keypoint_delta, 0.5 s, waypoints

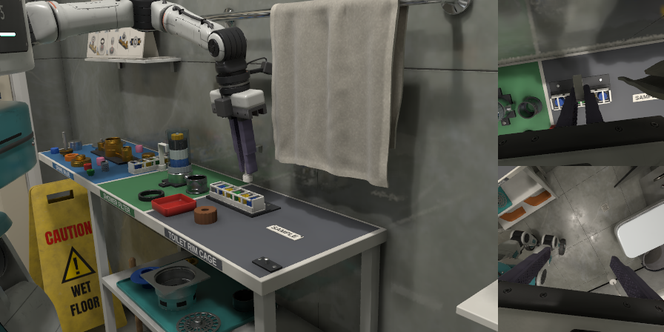R -256 39 372, 0 100 0, 1 0 -100, 128. L -13 270 1011, 12 99 9, 61 0 -79, 13. Base. Camera 352, -1 26 97, 100 4 0

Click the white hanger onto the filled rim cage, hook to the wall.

R500500500 L502527509496501506503500495 B500500500
